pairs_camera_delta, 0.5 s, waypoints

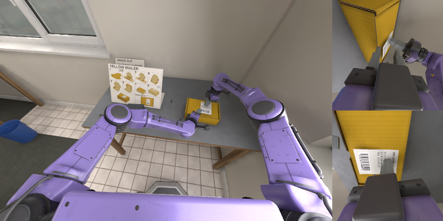R 295 -47 807, -14 60 79, 5 -79 61, 0. L 214 18 729, 53 -40 75, 16 -82 -55, 39. Base. Camera 695, 0 -62 -78

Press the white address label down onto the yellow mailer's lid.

R: position x=+1 y=+2 z=+4 rotation rx=-0.2 ry=+0.0 rz=+0.1 grip=+1 | L: position x=-83 y=-38 z=+4 rotation rx=-16.1 ry=-2.9 rz=+2.2 grip=+11 | base forward=+0 left=+0 turn_left=+0.0
